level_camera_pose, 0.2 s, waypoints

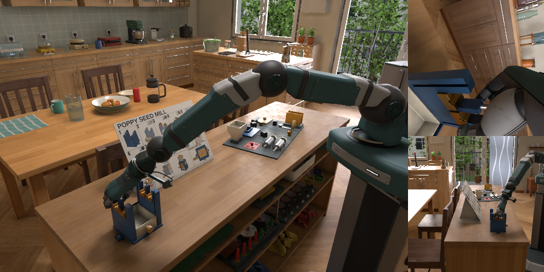R -269 556 721, -34 84 42, -75 3 -66, 19, tips 15 23 124, 15 70 125, 6 44 70. Base. Camera 1474, 0 42 91, 100 -1 0
R433639430466584542425503434019t500500500i500500500m500500500 B500500500

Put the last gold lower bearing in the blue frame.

R433636430466584542425503433019m500500509
